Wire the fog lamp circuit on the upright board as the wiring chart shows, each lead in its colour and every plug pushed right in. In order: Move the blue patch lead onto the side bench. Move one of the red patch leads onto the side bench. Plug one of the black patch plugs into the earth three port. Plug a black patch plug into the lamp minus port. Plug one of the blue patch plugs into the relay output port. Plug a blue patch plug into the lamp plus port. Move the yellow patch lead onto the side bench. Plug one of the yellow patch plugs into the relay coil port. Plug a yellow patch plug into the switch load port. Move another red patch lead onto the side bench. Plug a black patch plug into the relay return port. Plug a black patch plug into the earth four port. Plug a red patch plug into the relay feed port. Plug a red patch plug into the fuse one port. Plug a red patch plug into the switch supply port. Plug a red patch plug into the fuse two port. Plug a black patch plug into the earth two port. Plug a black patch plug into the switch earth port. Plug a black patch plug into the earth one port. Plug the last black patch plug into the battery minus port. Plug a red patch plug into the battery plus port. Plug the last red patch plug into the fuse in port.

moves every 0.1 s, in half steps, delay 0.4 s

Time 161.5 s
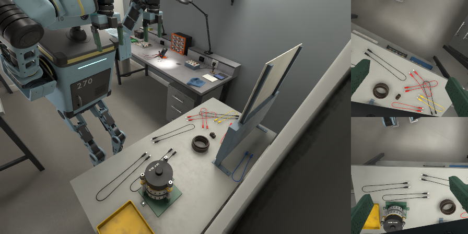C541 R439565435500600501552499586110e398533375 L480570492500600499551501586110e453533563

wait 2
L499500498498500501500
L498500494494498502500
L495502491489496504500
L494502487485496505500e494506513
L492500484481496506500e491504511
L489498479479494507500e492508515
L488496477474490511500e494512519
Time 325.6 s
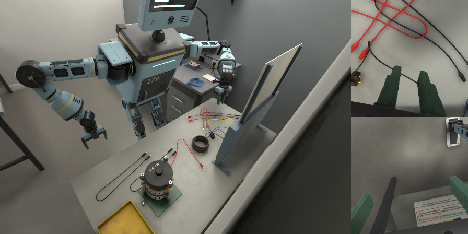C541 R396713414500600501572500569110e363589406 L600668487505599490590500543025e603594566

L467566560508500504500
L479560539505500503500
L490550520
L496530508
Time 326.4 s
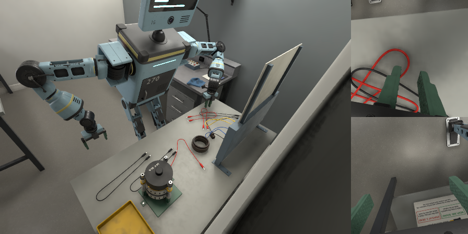C541 R396713414500600501572500570110e363589406 L587695511500600500590500543025e597601578

hold
L499498498
hold
L501500497
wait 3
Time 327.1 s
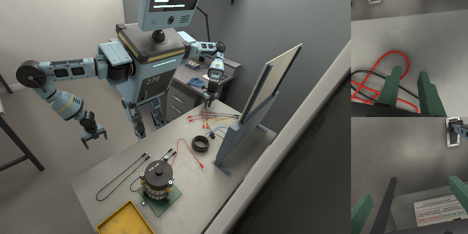C541 R396713414500600501572500570110e363589406 L587695511500600500590500543025e597601577

L498504501
L498510501
L498512501503500501500
L498512501
L496512501
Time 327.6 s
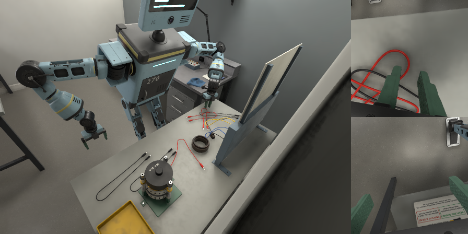C541 R396713414500600501572500570110e363589406 L587695511500600499590500543025e597601577

L496510499
L497510499
L500510500e506498492
L501510502
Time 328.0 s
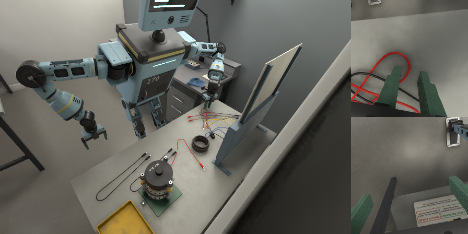C541 R396713414500600501572500570110e363589406 L586697511500600501590500543025e598602575

L502508499
L500508500
L500508500
L500510500
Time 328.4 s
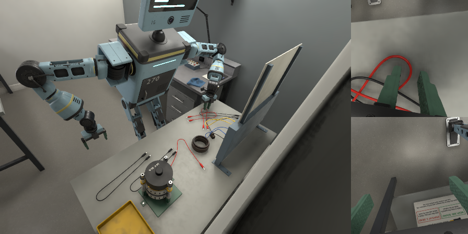C541 R396713414500600501572500570110e363589406 L586700511500600501590500543025e599603574

L500510500
L500500500
hold
hold
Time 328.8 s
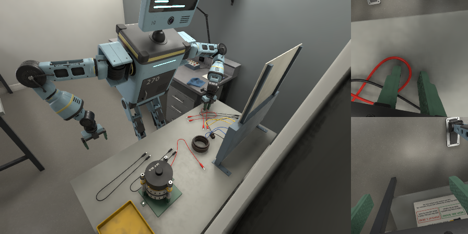C541 R396713414500600501572500570110e363589406 L586701511500600501590500543025e599603573

hold
hold
hold
L499500498500500500475
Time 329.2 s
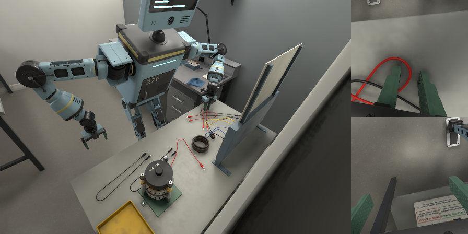C541 R396713414500600501572500570110e363589406 L586701511500600501590500543025e599603573

hold
L500498500
hold
hold
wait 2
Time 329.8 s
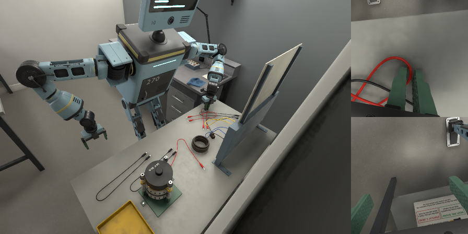C541 R396713414500600501572500570110e363589406 L586701510500600501590500543004e599603573

hold
hold
hold
L499502503
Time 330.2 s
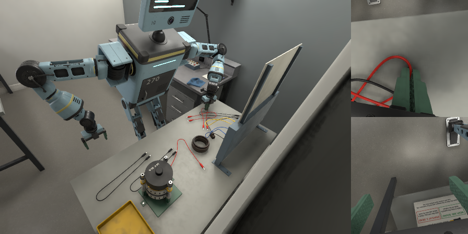C541 R396713414500600501572500570110e363589406 L586701511500600501590500543003e599603573

hold
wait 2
L501492497
L501482496
L502472493
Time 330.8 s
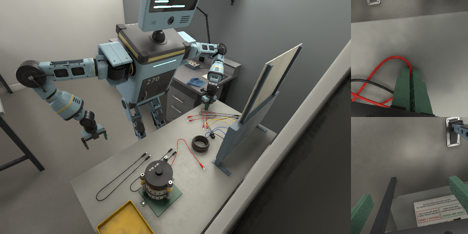C541 R396713414500600501572500570110e363589406 L586701511500600501590500543003e599603573

L501464491
L500452487
L501444485
L502434482
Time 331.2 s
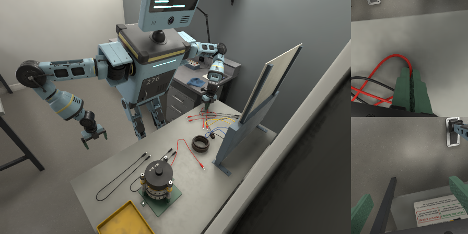C541 R396713414500600501572500570110e363589406 L586699510500600501590500543003e599603574

L502426482
L502414480
L503406478
L502404476
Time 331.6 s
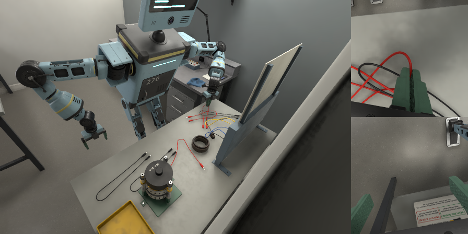C541 R396713414500600501572500570110e363589406 L586688507500600501590500543003e598600576

L501404477
L499404479e509472489
L499404479
L500410481500500500500
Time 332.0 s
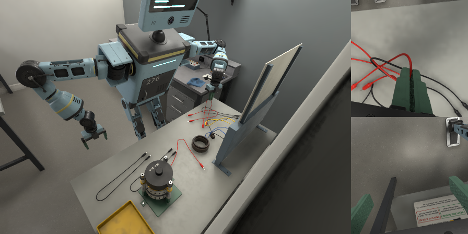C541 R396713414500600501572500570110e363589406 L587669503500600501590500543003e597597577

L499420484
L499430485
L500440487
L499450492
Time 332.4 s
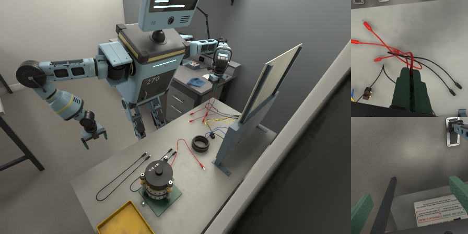C541 R396713414500600501572500569110e363589406 L587647498500600501590500543003e599591575

L497460492
L498470494
L501478496
L501488497
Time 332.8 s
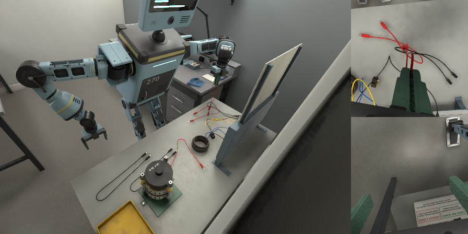C541 R396713414500600501572500570110e363589406 L587633495500600501590500543003e601587571

L500496500498500501500
L500500500
hold
hold
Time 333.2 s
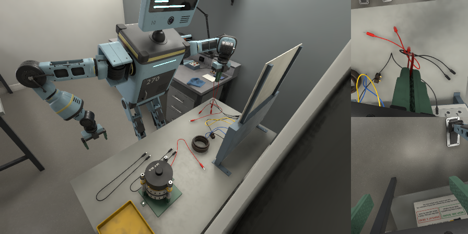C541 R396713414500600501572500570110e363589406 L587627494500600501590500543003e601585569

hold
hold
hold
L499492498
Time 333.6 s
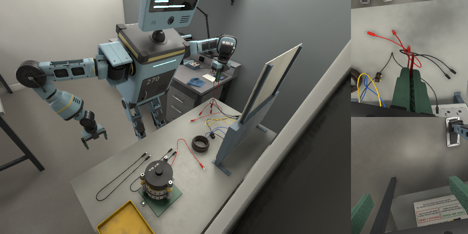C541 R396713414500600501572500570110e363589406 L587627494500600500590500543003e601585569

L499480496
L498470494e499480490
L498462494
L497458492
L497460492
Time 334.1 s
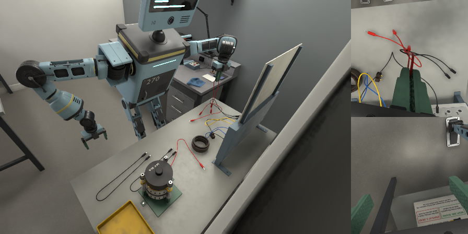C541 R396713414500600501572500570110e363589406 L587626494500600500590500543003e601584569

L499458492
L499458492
L497460492
L497460492
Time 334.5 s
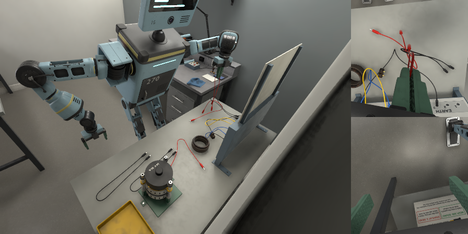C541 R396713414500600501572500569110e363589406 L586617492500600500590500543003e602580567

L498468494
L498476494
hold
hold
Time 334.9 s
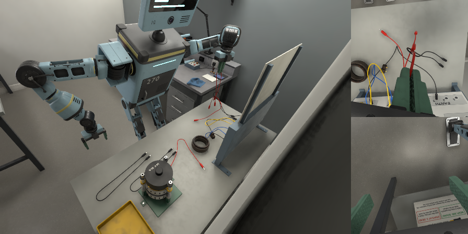C541 R396713414500600501572500570110e363589406 L586608491500600500590500543003e603577563

L500500500
hold
hold
hold
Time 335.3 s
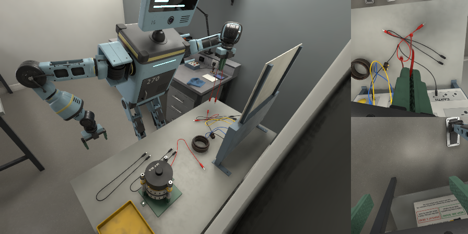C541 R396713414500600501572500570110e363589406 L586604490500600500590500543003e603575561

hold
hold
hold
hold
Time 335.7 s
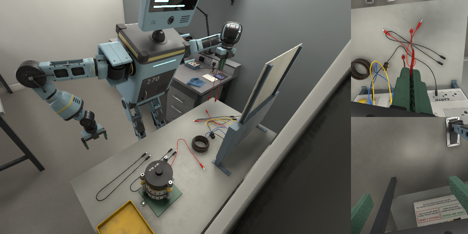C541 R396713414500600501572500570110e363589406 L586604490500600500590500543003e603575561

hold
hold
hold
hold
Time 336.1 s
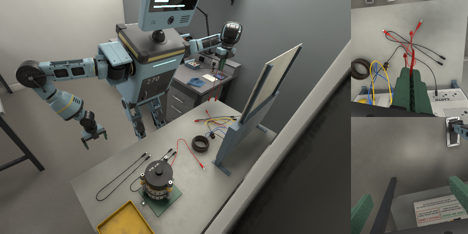C541 R396713414500600501572500570110e363589406 L586604490500600500590500543003e603574561

hold
hold
hold
hold
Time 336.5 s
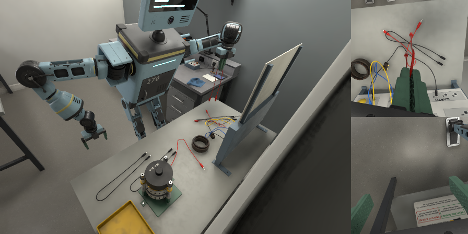C541 R396713414500600501572500570110e363589406 L586604490500600500590500543003e603575561

hold
hold
hold
hold
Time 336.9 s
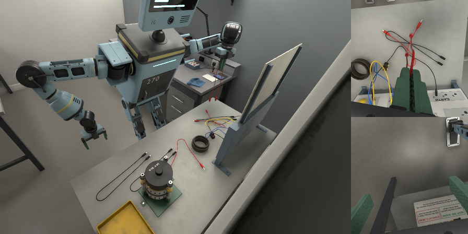C541 R396713414500600501572500570110e363589406 L586604490500600500590500543003e603575561

hold
L500508500
L500520500
L500530500
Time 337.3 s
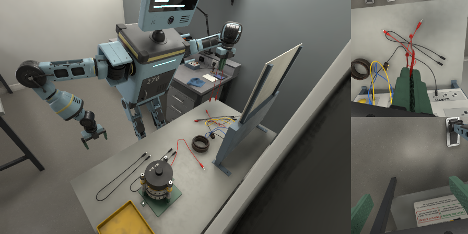C541 R396713414500600501572500570110e363589406 L586604490500600500590500543003e603575561

L497536497
L490540491500502500500
L482540485500506500500e504502492
L473540477500508500500
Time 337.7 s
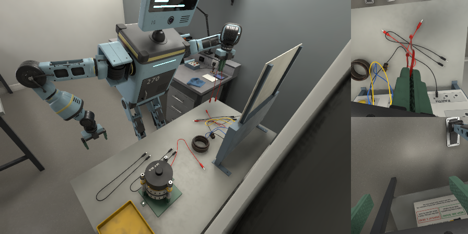C541 R396713414500600501572500570110e363589406 L586607490500600500590500543003e603575561

L465540472500508500500
L457542466500510500500
L450540460500512500500
L442532452501514502500
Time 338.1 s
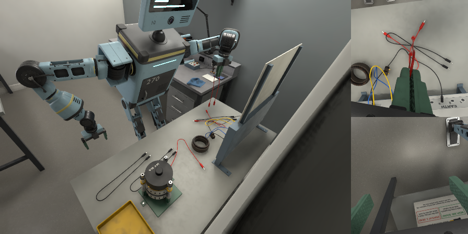C541 R396713414500600501572500570110e363589406 L583616487500600500591500541003e604577561

L435522446500516500500e509480415
L427512440498518501500
L421504436498520501500
L418500433501520502500
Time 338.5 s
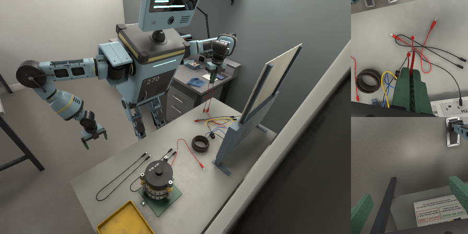C541 R396713414500600501572500570110e363589406 L573624479500600501594499533003e606577550

L418500433501520502500
L419500435500520500500e467480389
L421500434498520501500e458480396
L421498434498518501500
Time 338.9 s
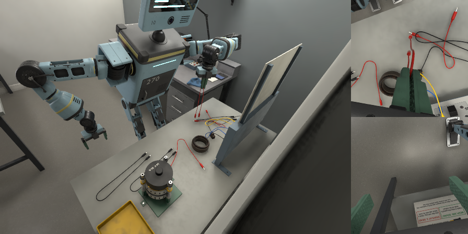C541 R396713414500600501572500570110e363589406 L557627466500600500598499520003e607573529

L421500434498518501500
L419500435498520501500
L421502434500520500500
L426508436500518500500e433500421
